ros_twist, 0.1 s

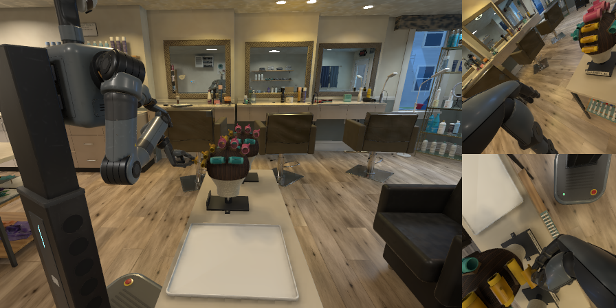R 371 -191 226, 72 -66 -23, -24 8 -97, 0, tips 17 38 123, 24 55 124, 6 50 125, -14 43 56. L 506 129 332, 0 0 -100, -100 0 0, 96, tips 17 13 122, 29 -106 123, 6 -107 125, -18 -107 121. Base. Camera -381 -857 568, 82 49 -30, 51 -86 -1

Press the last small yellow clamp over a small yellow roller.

right_twist: {linear: {x: -0.009, y: -0.073, z: -0.014}, angular: {x: 0.19, y: -0.04, z: -0.39}}
right_gripper: {position: 0.000}
right_thumb: {thumb_x: 0.000, thumb_y: 0.000, thumb_z: 0.000}
right_index: {index_x: 0.000, index_y: 0.000, index_z: 0.000}
right_middle: {middle_x: 0.000, middle_y: 0.000, middle_z: 0.000}
right_ring: {ring_x: 0.000, ring_y: 0.000, ring_z: 0.000}
left_twist: {linear: {x: 0.000, y: 0.000, z: 0.000}, angular: {x: 0.00, y: 0.00, z: 0.00}}
left_gripper: {position: 0.096}
left_thumb: {thumb_x: 0.000, thumb_y: 0.000, thumb_z: 0.000}
left_index: {index_x: 0.000, index_y: 0.000, index_z: 0.000}
left_middle: {middle_x: 0.000, middle_y: 0.000, middle_z: 0.000}
left_ring: {ring_x: 0.000, ring_y: 0.000, ring_z: 0.000}
cmd_vel: {linear: {x: 0.000, y: 0.000}, angular: {z: 0.00}}
